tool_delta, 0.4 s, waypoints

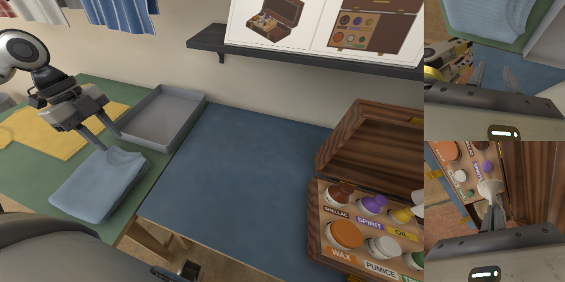R 475 243 108, 6 99 13, 40 -14 90, 3. L -259 304 279, 32 94 -12, 34 1 94, 39. Base. Head 20 48. Camera 495, 0 74 67, 100 0 0

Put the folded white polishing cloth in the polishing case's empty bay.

R433508511487501495503 L500500500 B500500500
